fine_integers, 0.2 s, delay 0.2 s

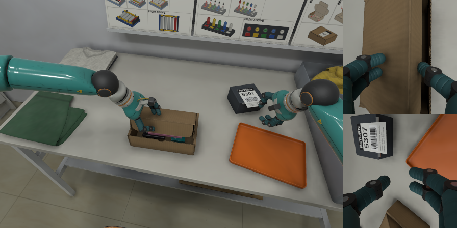R 633 -340 965, 50 19 -84, -75 -40 -53, 26, tips 0 -22 146, 12 21 147, -12 21 147. L 542 34 935, 27 -43 -86, -96 -2 -29, 46, tips 0 33 145, 12 -28 146, -12 -33 146. Base. Camera 124 -123 1477, 64 14 -76, 21 -98 -1
63315,-34038,96532,-22606,13917,-4714,2627,0,-2242,14567,1151,2091,14653,-1152,2100,14656,54211,3432,93455,20173,-21236,7841,4645,0,3308,14530,1152,-2801,14585,-1151,-3293,14631,0,0,0

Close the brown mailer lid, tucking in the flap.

67944,-36800,93618,-20931,13911,-5304,2459,0,-2208,14569,1152,2069,14657,-1152,2078,14661,53842,3579,91873,20225,-21604,8975,3135,0,2843,14496,1151,-2820,14586,-1152,-2806,14611,7,15,0
